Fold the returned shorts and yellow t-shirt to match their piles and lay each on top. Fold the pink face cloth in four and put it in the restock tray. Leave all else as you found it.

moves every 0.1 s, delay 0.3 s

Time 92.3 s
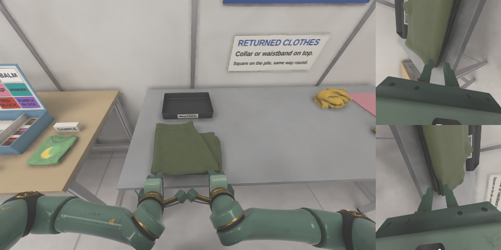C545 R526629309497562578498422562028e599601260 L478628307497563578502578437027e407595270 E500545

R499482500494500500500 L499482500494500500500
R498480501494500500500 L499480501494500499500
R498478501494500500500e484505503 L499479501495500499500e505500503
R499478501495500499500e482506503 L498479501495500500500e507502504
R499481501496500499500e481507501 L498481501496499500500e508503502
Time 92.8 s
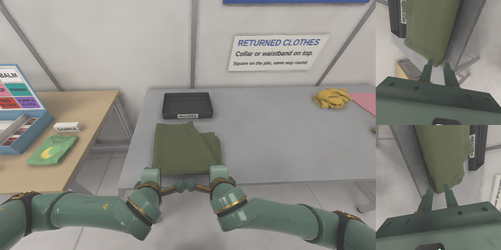C545 R525619309497572570497430572028e594604260 L477619307498572569502569428027e408595270 E500545

R499486500497500500500 L499486501497499500500
R499492500 L500492500
L500497500
hold
hold
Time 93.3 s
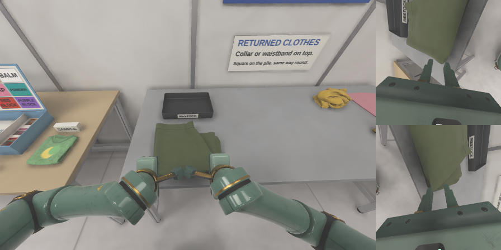C545 R525611309497576564497435576028e587606261 L477611307498576564503565424027e410596271 E500545

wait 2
R503498503499503501532 L497498503498498499532
R507497506497505503500 L493497506497496497500
R510497510495508504500 L489496510496494496500
R513496513494510505500 L487495512495492495500
R514495514494511506500 L486495514494491494500
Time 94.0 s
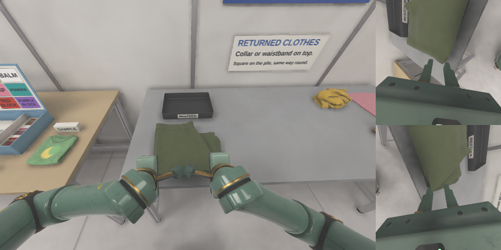C545 R525611310498577564498436577039e586607260 L476611308497577564504564423032e411596271 E500545

R515495514494511506500 L486495514494490493500
R515495513494511506500 L486495513494490493500
R515494512494511506500e487503501 L486494512494490493500
R514494512495512506500e493498506 L487495512494490494500
R514495513495512506500e517485521 L487495511495491494500
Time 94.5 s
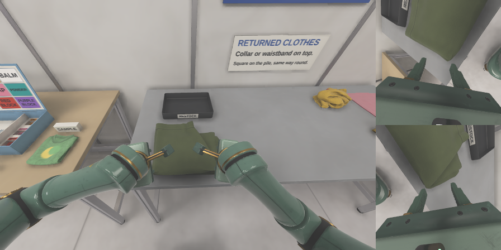C545 R532609316500583556518445581060e581609259 L470609314497583556522555419059e406593272 E500545

R515495512494512506500e533475528 L488496509495491493500
R516495510494511506500e534474525 L488496508494490493500
R515495509495511507500e527478517 L489496508495489494500
R515495509496512507500e523481511 L488496507496488495500
R515494510498513506500e520483508 L488496506497488495500
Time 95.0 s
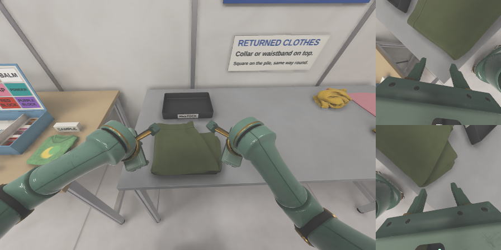C545 R539606322501588547541457580060e584604266 L463606320499589546542542420059e402588273 E500545

R514495510500513506500e519485505 L489497506498487495500
R514495510500513506500e519486504 L489497506498486495500
R515494510500513506500e518485504 L489497506498486496500
R515494510500513506500e518484503 L489497506498487496500
R514495509500512506500e517485502 L489497505498487496500
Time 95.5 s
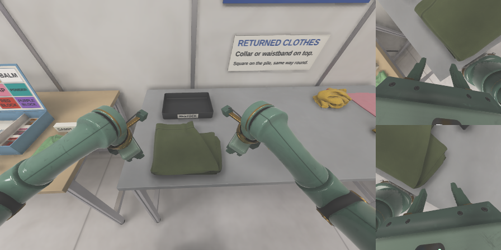C545 R547604328501591542562467571060e597595272 L457604324499592539562531428059e398584273 E500545

R514495509500512506500e513489500 L489496505498487495500
R514495509500513506500e508494499 L490497505498487495500
R514494509500513506500 L490497505498487495500
R514495508500513506500 L491497504498486496500
R514495508501513506500 L491497504498486496500
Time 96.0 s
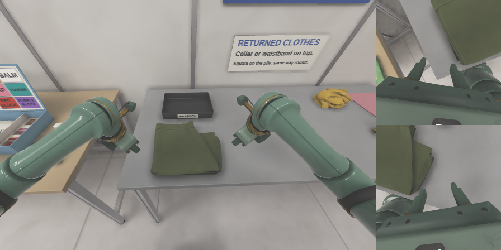C545 R555601333500591542582476552060e606587273 L451603327498594535582522447059e395580274 E500545

R514495508501513506500 L491498503498487495500
R514495507500513505500 L491498503498487495500
R514494507500513506500 L491498503498487495500
R514494507500513506500 L491498502498487495500
R514495506500513506500e503499498 L492498501498486495500
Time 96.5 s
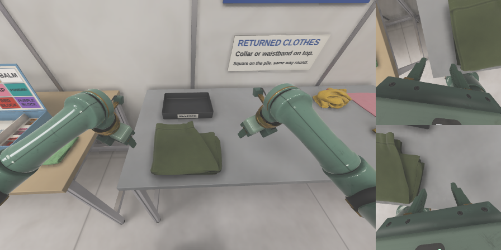C545 R562599337500591542593484533060e608585272 L446602329498595531593514466059e393578274 E500545

R513495505500512505500 L493498501498487496500
R513496505500511505500 L493499500498488496500
R511496504500510504500 L495499500499490497500
R507497502500507503500 L496499500499492497500
R504498501500504502500
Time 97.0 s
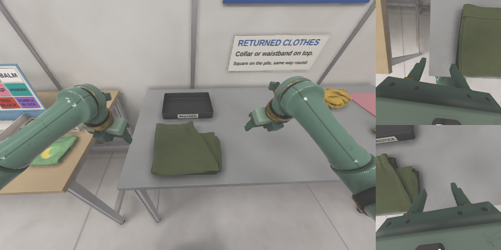C545 R569596341500591542599495511060e610583272 L442601331499596527599504489059e390575273 E500545

hold
hold
R500500499
hold
hold
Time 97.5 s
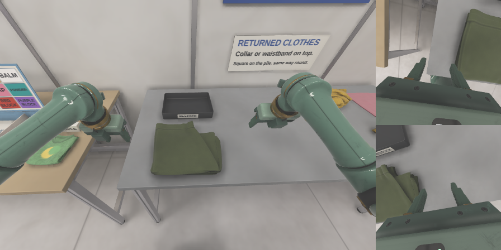C545 R573595342500591542600500500060e612582271 L440601331500597525600500500059e389573272 E500545

B500499500
B501495500
B503489500
B505483500
B507478500
B508472501
B510466501
B512461501
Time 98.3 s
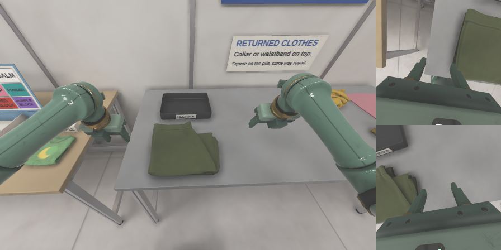C545 R573595342500591542600500500060e612582271 L440601331500597525600500500059e389573273 E500545

B513456500
B514451500
B515447501
B517443501
B518439501
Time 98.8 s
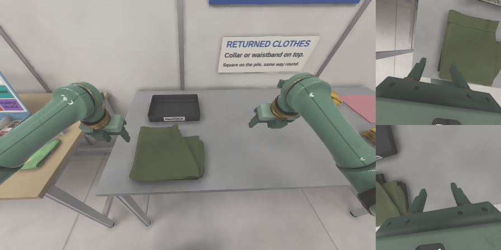C545 R573595342500591542600500500060e612582271 L440601331500597525600500500059e389573272 E500545

B519436501
B519433501
B520431501
B521429501
B521428501
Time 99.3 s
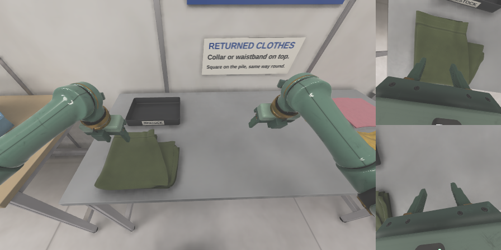C545 R573595342500591542600500500060e612582271 L440601331500597525600500500059e389573272 E500545

B521426501
B522426501
B522426501
B521427501
B521428501
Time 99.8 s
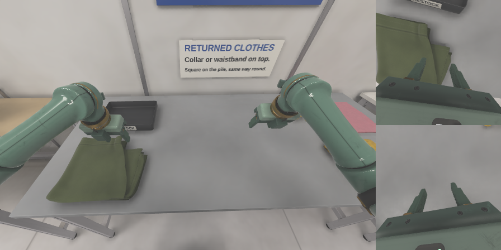C545 R573595342500591542600500500060e616582272 L440601331500597525600500500059e393573274 E500545

B521430501
B520432501
B519434501
B518436501
B517440501
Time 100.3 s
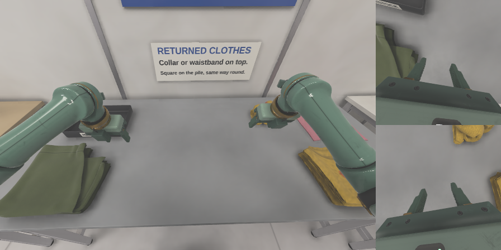C545 R573595342500591542600500500060e612582271 L440601331500597525600500500059e389573273 E500545

B517444501
B516448500
B514452500
B512457501
B511462501
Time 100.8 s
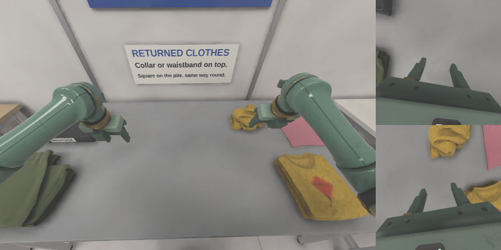C545 R573595342500591542600500500060e611582271 L440601331500597525600500500059e388573273 E500545

B509468500
B508473500
B506479501
B505485501
B503490500
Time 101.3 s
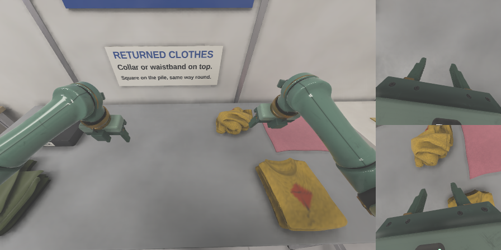C545 R573595342500591542600500500060e612582271 L440601331500597525600500500059e388573272 E500545

hold
hold
hold
hold
hold
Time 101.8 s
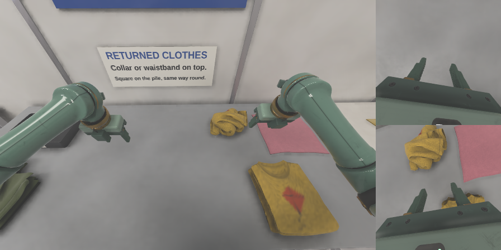C545 R573595342500591542600500500060e612582271 L440601331500597525600500500059e388573272 E500545

hold
hold
hold
B500498504
B500493515
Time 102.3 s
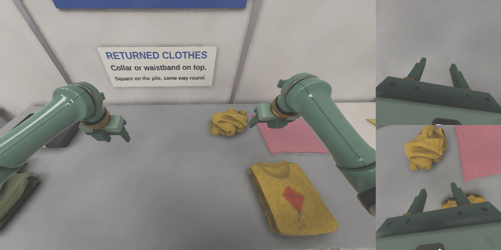C545 R573595342500591542600500500060e612582271 L440601331500597525600500500059e389573272 E500545

B499486531
B499480545
B500475557
B500471566
B500468573
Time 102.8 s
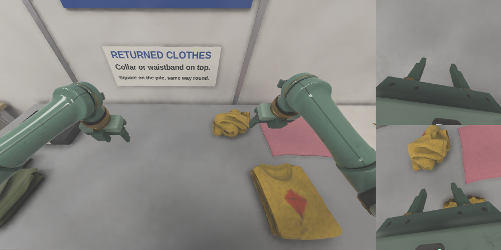C545 R573595342500591542600500500060e612582271 L440601331500597525600500500059e389573272 E500545

B500466575
B500467573
B500470567
B500474558
B499479547
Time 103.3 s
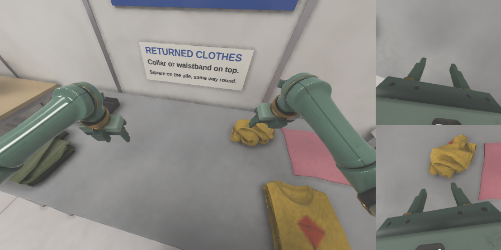C545 R573595342500591542600500500060e612582274 L440601331500597525600500500059e389573269 E500545

B499486532
B500493516
hold
hold
hold
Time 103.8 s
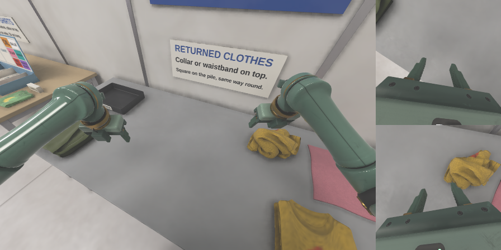C545 R573595342500591542600500500060e612582271 L440601331500597525600500500059e388573273 E500545

hold
E496500
E476498
E446495
E415491
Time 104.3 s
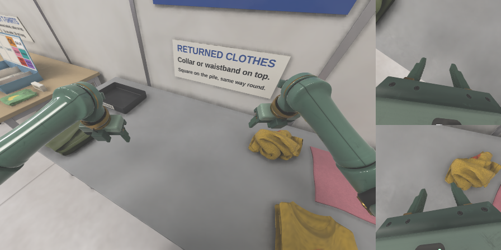C545 R573595342500591542600500500060e612582271 L440601331500597525600500500059e389573273 E500545

E399490
E405490
E432493
hold
hold
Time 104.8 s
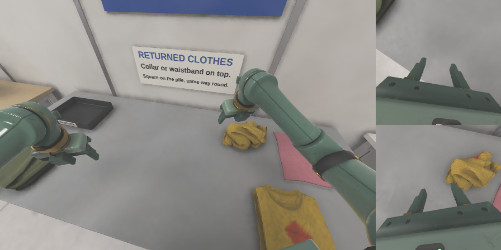C543 R530596358486591539594500533060e591583305 L409602303491597524594500534059e380574231 E480543

hold
hold
hold
hold
R508500503500497498480
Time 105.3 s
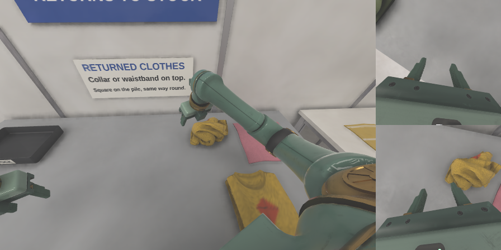C542 R506597361480591536587500550060e576583319 L397602285487597522587500550059e381575209 E470542

R517500507499495497500
R526501511498492495500
R531501514498490493500
R534502516498488492500e515496497
R534503516498488492500
R532505515499488492500
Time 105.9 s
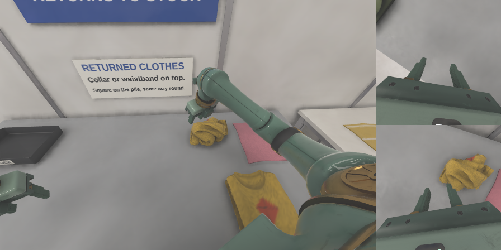C542 R514597364482593533582496558040e580582319 L397602285487597522587500550059e381575209 E470542

R531505516499488492500
R530505516498488492500
R528505516498488492500e502498500
R525506516499488492500
R523507515499488492500
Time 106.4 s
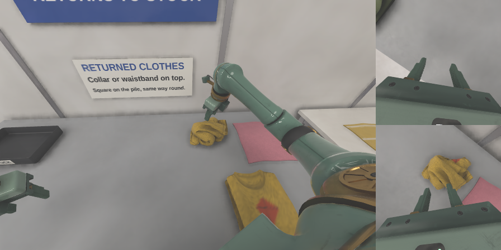C542 R531599373488596526566487574040e587579317 L397602285487597522587500550059e381575209 E470542

R521506515499488492500
R520506516498488492500
R517508516497488494500
R515508515497487496500
R513509514496487497500
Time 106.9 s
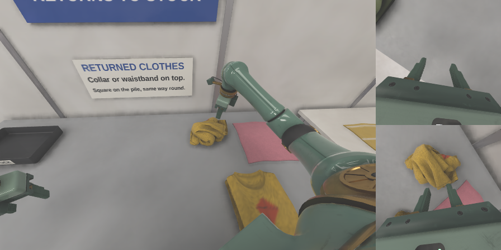C542 R543603381497598521545482587040e587578317 L397602285487597522587500550059e381575209 E470542

R513511515496487497500
R511513515496486498500e485501505
R510513515496486498500e484500506
R509514513496487498500
R507514513497488498500
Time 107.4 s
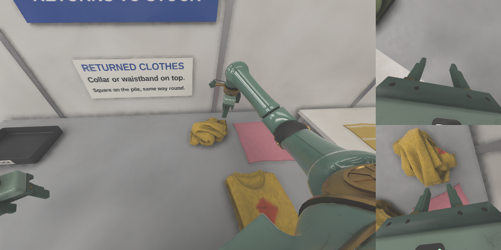C542 R551608389499599513522487597040e582577320 L397602285487597522587500550059e381575209 E470542

R505512511497490498500
R503508508498492499500
R501504504
hold
hold
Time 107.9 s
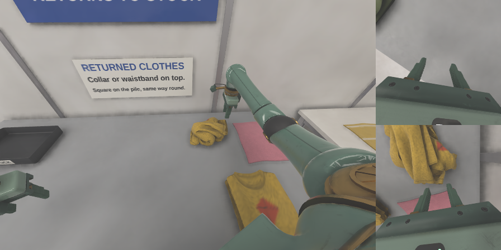C542 R555615395500600505500495600040e574575324 L397602285487597522587500550059e381574209 E470542

hold
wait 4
R500504501
R500508503
R500512504
R500514504500499499500
